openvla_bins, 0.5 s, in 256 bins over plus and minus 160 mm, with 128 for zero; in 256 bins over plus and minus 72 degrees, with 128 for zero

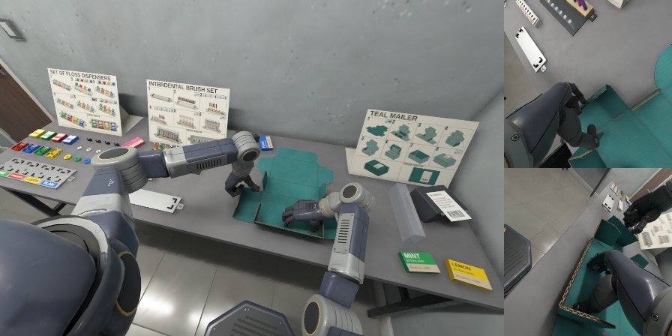R 170 209 681, -1 66 75, -97 -19 16, 80, tips 15 -2 124, 21 93 125, 4 93 124, -12 94 122, -27 93 108. L -18 89 709, 44 71 55, 83 -9 -54, 30, tips 16 -15 107, 16 -76 109, 6 -44 74, -10 -41 66, -21 -39 60. Base. Camera 661, 0 -67 -74

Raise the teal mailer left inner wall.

128 128 128 128 128 128 206 128 128 128 128 128 128 128 128 128 128 128 128 128 128 128 140 134 130 128 128 128 88 128 128 128 128 127 127 128 128 128 128 128 128 128 128 128 128 128 128
